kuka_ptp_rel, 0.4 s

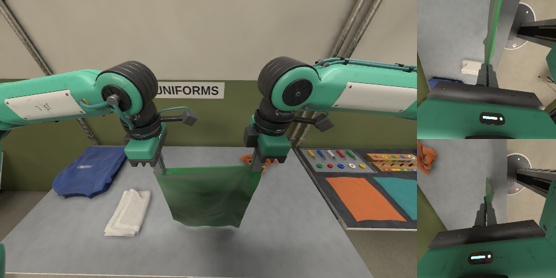R joints 111 40 -82 130 117 -95 2, 374 -123 1273, -1 0 -100, -100 0 1, 4. L joints 106 40 -77 131 -66 99 4, 370 130 1267, 1 0 -100, -100 0 -1, 3. Torso joints 759. Base. Head 0 40. Camera 140 2 1560, 76 0 -64, 0 -100 0

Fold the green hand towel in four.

R: PTP_REL {A1 0.00, A2 0.24, A3 0.06, A4 0.16, A5 0.03, A6 0.00, A7 -0.06}
R: GRIP(6.0)
L: PTP_REL {A1 0.08, A2 -0.24, A3 -0.01, A4 -0.02, A5 0.05, A6 -0.01, A7 0.22}
L: GRIP(0.0)
SET_base({forward -0.9, left 84.3, turn_left -0.10})
